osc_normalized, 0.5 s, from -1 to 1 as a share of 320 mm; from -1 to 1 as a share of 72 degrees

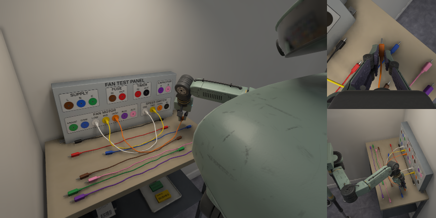R 732 -264 75, 32 -33 -89, -76 -65 -3, 12. Base. Camera 122 272 529, 74 -49 -46, -52 -85 7

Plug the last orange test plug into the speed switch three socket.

[0.167, 0.126, 0.093, -0.015, 0.009, 0.446, 0.99, 0.000, 0.000, 0.000]
